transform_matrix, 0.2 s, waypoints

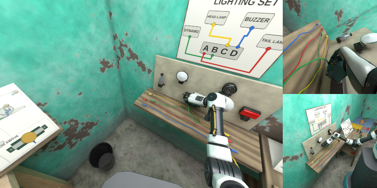R 645 -202 84, 44 2 -90, 39 90 21, 1, tips 17 35 106, 18 57 108, 6 45 63, -10 43 56, -22 42 51. Base. Head 13 41. Camera 93 15 649, 71 17 -68, 22 -98 -1
matrix: -0.809 0.385 0.444 0.645 0.438 0.899 0.019 -0.202 -0.392 0.210 -0.896 0.084; gripper: 0.001; thumb: 0.017 0.035 0.106; index: 0.018 0.057 0.108; middle: 0.006 0.045 0.063; ring: -0.010 0.043 0.056; little: -0.022 0.042 0.051
base: 0.000 0.000 0.000
head: 0.219 0.714

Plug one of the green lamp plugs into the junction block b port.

matrix: -0.820 0.392 0.416 0.652 0.443 0.896 0.030 -0.204 -0.361 0.209 -0.909 0.084; gripper: 0.000; thumb: 0.017 0.039 0.104; index: 0.019 0.052 0.105; ring: -0.011 0.043 0.055; little: -0.021 0.042 0.051
base: 0.000 0.000 0.001
head: 0.219 0.716
